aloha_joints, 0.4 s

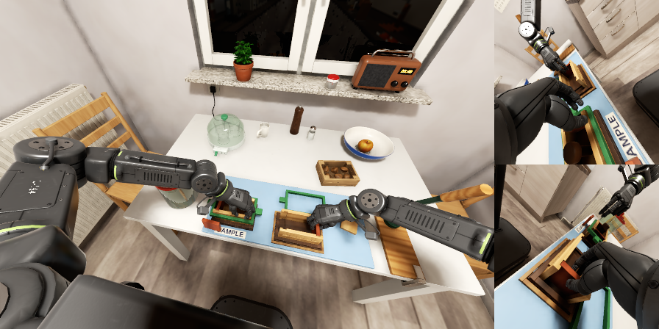R joints 66 54 -101 96 117 -42 -78, 426 -167 83, 0 6 -100, -11 99 6, 15, tips 12 26 104, 17 54 106, 2 53 106, -8 34 56, -18 33 50. L joints 78 53 -108 119 82 -35 -20, 386 94 143, 0 1 -100, -12 99 1, 18, tips 13 -24 105, 20 -54 105, 5 -55 105, -8 -34 56, -18 -33 50. Torso joints 773. Base. Camera 130 17 691, 65 15 -75, 22 -98 0
[1.357, 0.917, -1.885, 2.072, 1.424, -0.605, -0.349, 0.22, 0.013, -0.024, 0.105, 0.020, -0.054, 0.105, 0.005, -0.055, 0.105, -0.008, -0.034, 0.056, -0.018, -0.033, 0.050, 1.158, 0.942, -1.755, 1.671, 2.034, -0.739, -1.356, 0.19, 0.012, 0.026, 0.104, 0.017, 0.054, 0.106, 0.002, 0.053, 0.106, -0.008, 0.034, 0.056, -0.018, 0.033, 0.050, 0.773, 0.000, 0.000, 0.000]

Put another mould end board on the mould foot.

[1.330, 0.869, -1.807, 1.842, 1.982, -1.045, -1.463, 0.23, 0.013, -0.024, 0.105, 0.019, -0.054, 0.105, 0.005, -0.055, 0.105, -0.008, -0.034, 0.056, -0.018, -0.032, 0.051, 1.270, 1.025, -1.772, 1.781, 1.974, -0.689, -1.077, 0.45, 0.012, 0.015, 0.104, 0.020, 0.064, 0.106, 0.005, 0.064, 0.106, -0.008, 0.034, 0.056, -0.017, 0.033, 0.050, 0.774, 0.000, 0.000, 0.000]
